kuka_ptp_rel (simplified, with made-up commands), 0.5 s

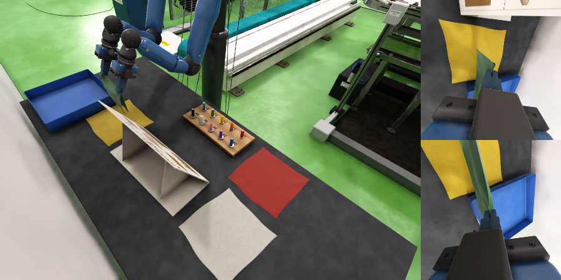R joints -30 21 107 -13 -103 -67, 560 8 181, 47 1 -88, 88 3 47, 3. L joints -6 13 120 -3 -105 96, 556 182 183, 47 1 -88, 88 3 47, 2. Torso joints 725. Base. Camera 753 1059 786, -42 -51 -75, -79 61 3

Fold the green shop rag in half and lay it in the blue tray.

R: PTP_REL {A1 -0.14, A2 -0.08, A3 0.25, A4 -0.12, A5 -0.13, A6 0.05}
R: GRIP(0.0)
L: PTP_REL {A1 0.04, A2 -0.14, A3 0.31, A4 0.03, A5 -0.10, A6 -0.03}
L: GRIP(0.0)
